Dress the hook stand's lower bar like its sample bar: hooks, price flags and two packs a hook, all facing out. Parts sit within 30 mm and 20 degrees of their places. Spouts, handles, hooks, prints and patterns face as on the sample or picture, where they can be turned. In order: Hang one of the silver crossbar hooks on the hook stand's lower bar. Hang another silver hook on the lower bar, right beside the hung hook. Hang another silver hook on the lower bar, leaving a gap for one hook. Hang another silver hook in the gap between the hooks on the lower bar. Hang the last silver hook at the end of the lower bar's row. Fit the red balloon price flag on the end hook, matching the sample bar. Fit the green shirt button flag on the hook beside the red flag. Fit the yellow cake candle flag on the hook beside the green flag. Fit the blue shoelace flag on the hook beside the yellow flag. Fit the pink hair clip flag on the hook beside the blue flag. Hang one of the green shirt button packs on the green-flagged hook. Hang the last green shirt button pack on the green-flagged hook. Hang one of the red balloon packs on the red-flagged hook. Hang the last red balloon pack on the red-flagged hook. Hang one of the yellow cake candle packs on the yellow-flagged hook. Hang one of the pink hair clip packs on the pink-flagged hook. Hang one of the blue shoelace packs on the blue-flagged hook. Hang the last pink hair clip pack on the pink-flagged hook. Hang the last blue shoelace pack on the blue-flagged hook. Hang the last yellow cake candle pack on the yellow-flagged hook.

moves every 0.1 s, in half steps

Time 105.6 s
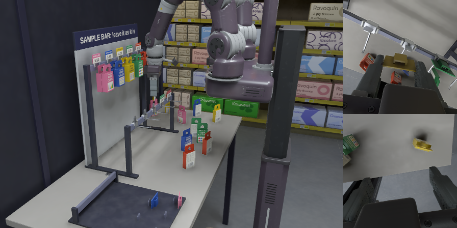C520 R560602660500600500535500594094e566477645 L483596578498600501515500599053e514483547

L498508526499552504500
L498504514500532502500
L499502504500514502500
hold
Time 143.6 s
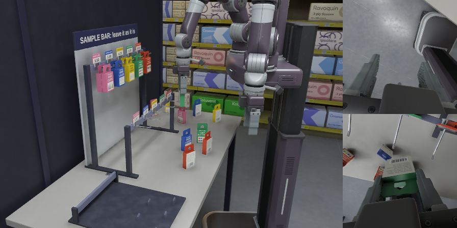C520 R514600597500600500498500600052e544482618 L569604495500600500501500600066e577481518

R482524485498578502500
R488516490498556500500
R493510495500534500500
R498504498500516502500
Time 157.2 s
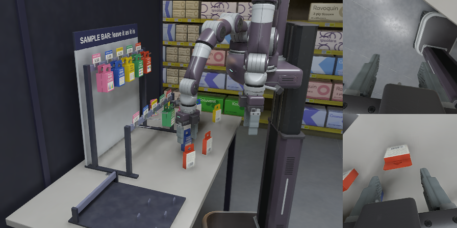C520 R519638545500600500423500436066e545529583 L569604495500600500501500600066e578481518

hold
hold
R507506497
R512514492500500498497
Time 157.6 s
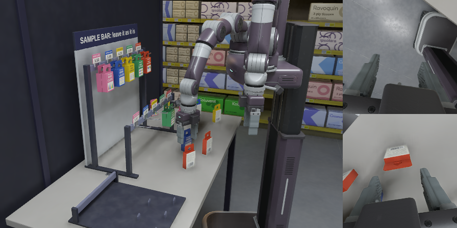C520 R520638544499600500423499436066e546529583 L569604495500600500501500600066e577481518

R512526492
R507536495
R504542499
R502542502
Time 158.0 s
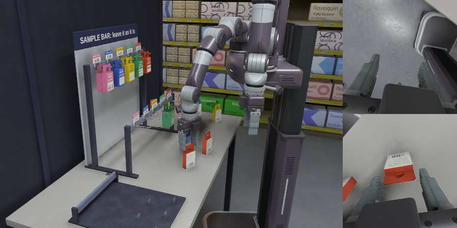C520 R521646543501600501423501436063e546538582 L569604495500600500501500600066e578481518

R502534502498500500497
R502524502
R502512502500500502497
hold
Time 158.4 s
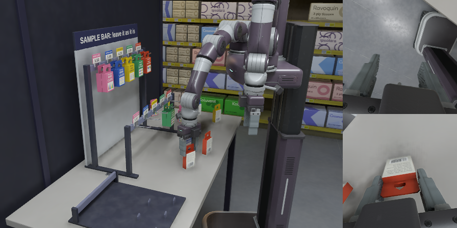C520 R521652543500600500423500436057e546543583 L569604495500600500501500600066e578481518

R502498502500500500497
hold
R500498502500500500497
hold
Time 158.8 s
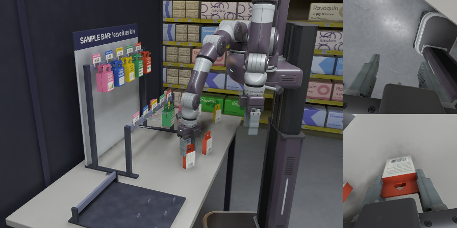C520 R521652543500600500423501436052e546544583 L569604495500600500501500600066e578481518

R502498502498500500497
hold
hold
R502498502500500500496
R502498502500500500508
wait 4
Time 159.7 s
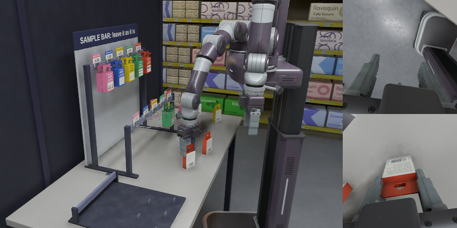C520 R522652543501600500423500436052e546543583 L569604495500600500501500600066e578481518

R500482502
R502466502500504500500
R504456511500516500500
R508450526502530500500
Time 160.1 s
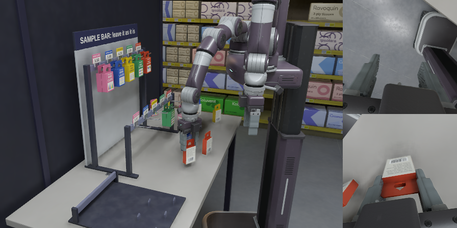C520 R522645544500600499418500442052e546536583 L569604495500600500501500600066e577481518

R511436542502552500500
R515426555500572500500
R517420570500586498500
R517422582502594498500
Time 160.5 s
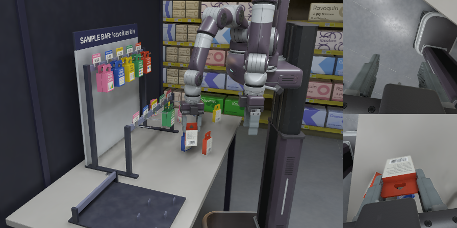C520 R524629557500600499400500495052e546516587 L569604495500600500501500600066e577481518

R513434589502598498500
R510448595500600498500
R507462603500600498500
R504476608502600498500
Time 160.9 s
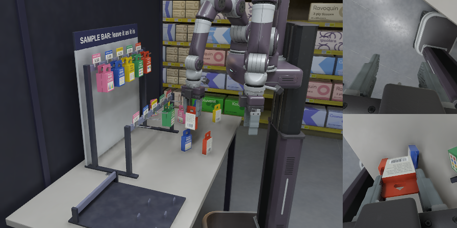C520 R526619578500600499423501564052e545499598 L569604495500600500501500600066e577481518

R502488608502600498500
R499496605502600498500
R493504600502600498500
R490512596500596500500
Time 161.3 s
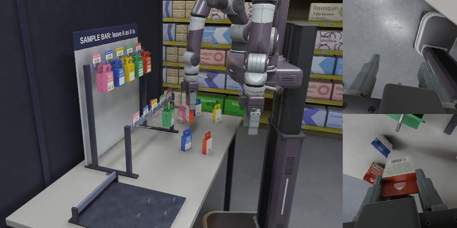C520 R525619600501600500487501599052e540495610 L569604495500600500501500600066e578481518

R492514584500586500500
R492512570502570500500
R494510550502548500500
R499506530500530500500
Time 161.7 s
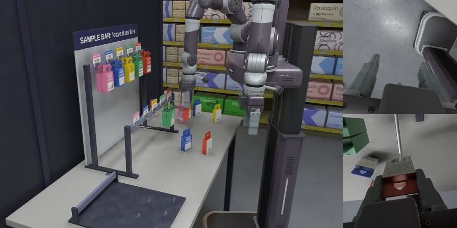C520 R523622612501600500531500595052e534496619 L569604495500600500501500600066e578481518

R500502514500516500500
hold
hold
R491500507
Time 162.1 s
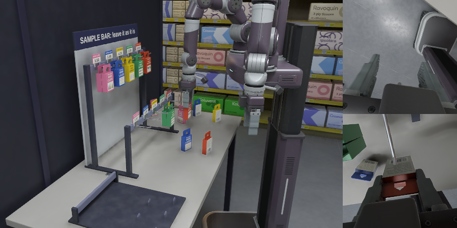C520 R523622613501600500536500593052e534496620 L569604495500600500501500600066e577481518

R482500513500498502500
R473502516
R469502515
R469502515
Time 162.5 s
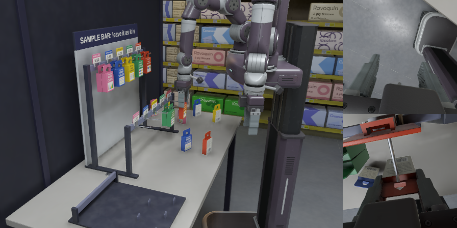C520 R516622616500600500535500594052e531497623 L569604495500600500501500600066e578481518

R471504515
R469504515
R467502515
R465502516
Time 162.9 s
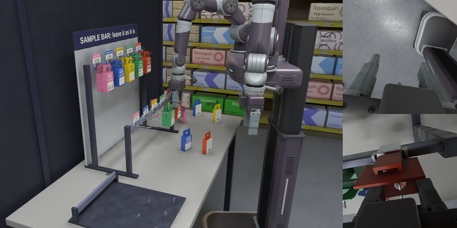C520 R509624619500600500535500594052e528500626 L569604495500600500501500600066e577481518

R467502517
R476504512
R487506508
R495504505
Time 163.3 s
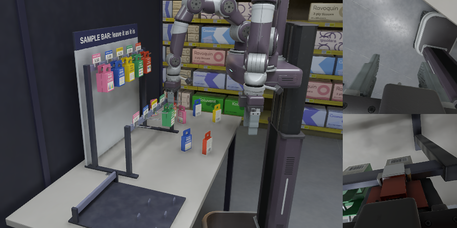C520 R504625621500600500535500594052e526502628 L569604495500600500501500600066e577481518

hold
hold
hold
R502500502500500500514
hold
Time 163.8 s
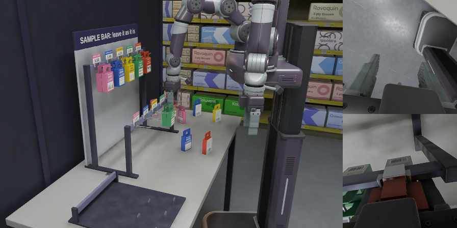C520 R504625621500600500535500594067e525502628 L569604495500600500501500600066e577481518

hold
hold
R511496498
R521496493
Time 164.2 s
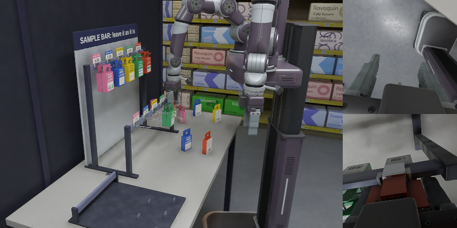C520 R505625620500600500535500594066e526502628 L569604495500600500501500600066e577481518

R532494491500498500500
R542488489500494500500
R540476492500484500500
R530462503500468500500
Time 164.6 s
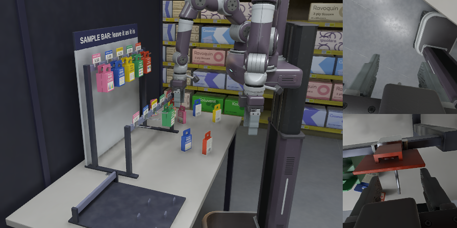C520 R513621618500600500526500597066e529498625 L569604495500600500501500600066e577481518

R521448508500448500500
R519438505500428500500
R520440491500416500500
R519452473502410498500
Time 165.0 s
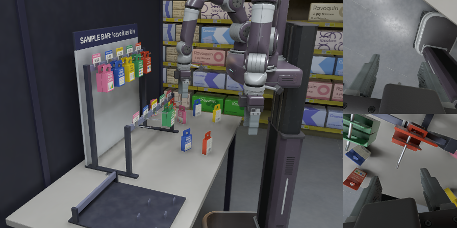C520 R516610618499600500480500598066e537487627 L569604495500600500501500600066e577481518

R516468450502406498500
R512486429500406498500
R509506410500408498500
R509524396500408500500
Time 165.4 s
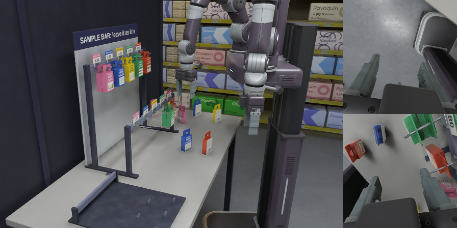C520 R519608600500600501416499554066e541486618 L569604495500600500501500600066e577481518

R512536394498408500500
R520544404498408500500
R531552422498408500500
R542558442498408500500
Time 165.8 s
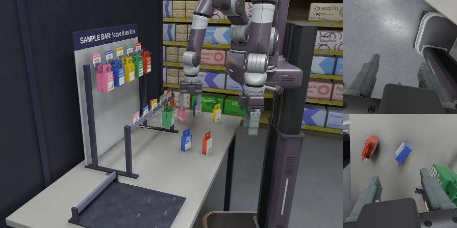C520 R525618581500600501401500487066e543496603 L569604495500600500501500600066e577481518

R551564462498408500500
R560570480498410500500
R564568494498420500500
R558556506498436500500
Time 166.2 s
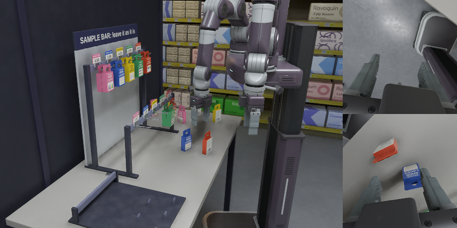C520 R537632577500600501428500430066e547507593 L569604495500600500501500600066e577481518

R545542512498454500500
R529528511498470500500
R517516507500484500500
hold
